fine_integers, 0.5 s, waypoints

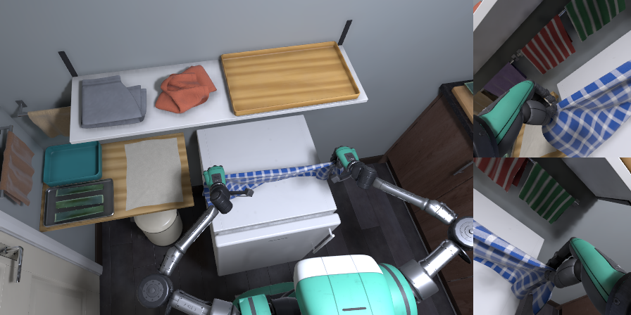R 581 -261 181, 30 0 -96, 96 0 30, 0, tips 14 33 125, 21 47 124, 4 50 124, -13 47 122, -27 48 109. L 585 219 181, 29 0 -96, -96 1 -29, 0, tips 18 -51 120, 22 -60 127, 4 -47 122, -12 -48 122, -28 -50 109. Base. Camera 57 301 1360, 45 -13 -88, -20 -98 4
58130,-26087,18126,20598,20616,3145,27,1429,3310,12463,2091,4671,12440,394,5002,12436,-1253,4656,12201,-2716,4845,10920,58543,21941,18135,-20524,20684,-3080,0,1811,-5132,11972,2173,-6019,12690,361,-4726,12245,-1230,-4832,12173,-2773,-5042,10914,0,0,0

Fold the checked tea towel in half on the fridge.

55263,-26335,14861,20649,20853,2870,0,1609,4649,12077,2013,4155,12211,406,4899,12374,-1249,4727,12191,-2754,4919,10918,55617,21770,14899,-20714,20836,-2876,0,2103,-7729,10230,1920,-3109,11369,449,-4248,11935,-1231,-4825,12174,-2763,-5039,10914,0,7,0
